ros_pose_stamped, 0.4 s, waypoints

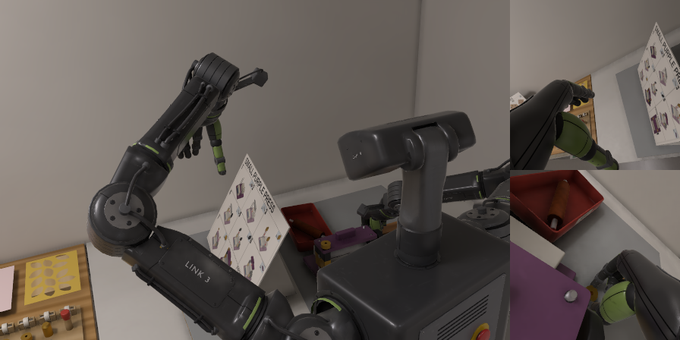R 486 -395 29, 0 1 -100, 97 -24 0, 9, tips 15 30 124, 15 64 126, 7 44 71, -10 40 63, -21 39 57. L 456 117 469, 0 0 -100, -100 0 0, 96, tips 15 12 123, 21 -106 124, 4 -106 125, -13 -107 122, -28 -104 102. Base. Camera -400 550 912, 75 -48 -45, -57 -82 -8
right_pose: {position: {x: 0.4857, y: -0.3951, z: 0.0292}, orientation: {x: -0.789, y: -0.615, z: -0.003, w: 0.004}}
right_gripper: {position: 0.0091}
right_thumb: {thumb_x: 0.0150, thumb_y: 0.0295, thumb_z: 0.1241}
right_index: {index_x: 0.0153, index_y: 0.0636, index_z: 0.1255}
right_middle: {middle_x: 0.0065, middle_y: 0.0436, middle_z: 0.0712}
right_ring: {ring_x: -0.0096, ring_y: 0.0401, ring_z: 0.0630}
right_little: {little_x: -0.0206, little_y: 0.0390, little_z: 0.0572}
left_pose: {position: {x: 0.4556, y: 0.1173, z: 0.4693}, orientation: {x: 0.707, y: -0.707, z: -0.001, w: 0.000}}
left_gripper: {position: 0.0960}
left_thumb: {thumb_x: 0.0150, thumb_y: 0.0120, thumb_z: 0.1231}
left_index: {index_x: 0.0211, index_y: -0.1056, index_z: 0.1242}
left_middle: {middle_x: 0.0040, middle_y: -0.1062, middle_z: 0.1253}
left_ring: {ring_x: -0.0125, ring_y: -0.1069, ring_z: 0.1215}
left_little: {little_x: -0.0281, little_y: -0.1044, little_z: 0.1022}
base: {forward: 0.0000, left: 0.0000, turn_left: 0.000}

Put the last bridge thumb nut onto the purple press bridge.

right_pose: {position: {x: 0.4862, y: -0.3951, z: 0.0341}, orientation: {x: -0.789, y: -0.615, z: -0.003, w: 0.004}}
right_gripper: {position: 0.0000}
right_thumb: {thumb_x: 0.0158, thumb_y: 0.0411, thumb_z: 0.1207}
right_index: {index_x: 0.0171, index_y: 0.0515, index_z: 0.1226}
right_middle: {middle_x: 0.0065, middle_y: 0.0437, middle_z: 0.0672}
right_ring: {ring_x: -0.0096, ring_y: 0.0401, ring_z: 0.0589}
right_little: {little_x: -0.0206, little_y: 0.0397, little_z: 0.0537}
left_pose: {position: {x: 0.4556, y: 0.1174, z: 0.4693}, orientation: {x: 0.707, y: -0.707, z: -0.001, w: 0.001}}
